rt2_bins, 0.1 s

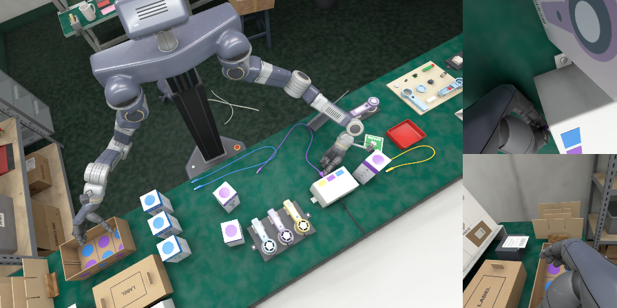R 426 -518 247, 71 -2 -71, -3 -100 0, 93, tips 15 -7 124, 21 101 125, 3 100 125, -13 101 122, -27 98 106. L 526 413 40, 44 -89 -13, 6 -11 99, 0, tips 15 -37 124, 16 -55 126, 5 -40 111, -10 -41 57, -22 -41 51. Base. Camera 766 -14 1111, -44 7 -90, 39 91 -12

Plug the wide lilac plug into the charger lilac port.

0 128 128 128 128 128 128 8 128 128 128 128 128 128 128 128 128 128 128 128 128 128 128 128 129 128 128 131 128 255 128 128 128 128 128 128 128 128 128 128 128 128 128 128 128 128 128 128
